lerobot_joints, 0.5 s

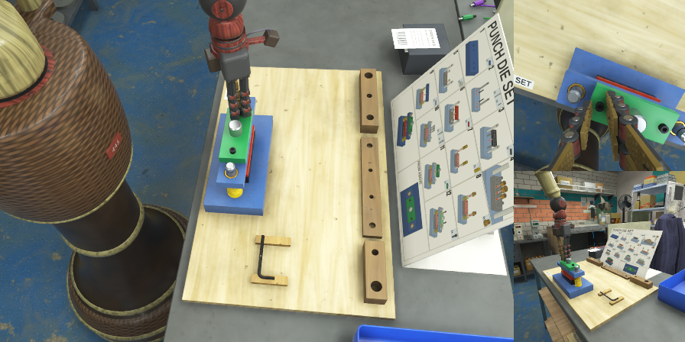R joints -17 8 46 102 0 23 164, 454 134 1028, 0 0 -100, 55 -84 0, 20. Torso joints 421. Base. Camera 713 -472 1774, -19 51 -84, 96 28 -5
{"j1.pos": -17.4, "j2.pos": 7.9, "j3.pos": 46.3, "j4.pos": 102.5, "j5.pos": -0.2, "j6.pos": 22.9, "j7.pos": 164.2, "grip.pos": 15, "t1.pos": 421.0, "forward.pos": 0.0, "left.pos": 0.0, "turn_left.pos": 0.0}

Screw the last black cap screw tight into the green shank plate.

{"j1.pos": -17.2, "j2.pos": 6.7, "j3.pos": 45.5, "j4.pos": 103.3, "j5.pos": 0.1, "j6.pos": 24.1, "j7.pos": 101.9, "grip.pos": 15, "t1.pos": 421.1, "forward.pos": -0.1, "left.pos": 0.0, "turn_left.pos": 0.0}
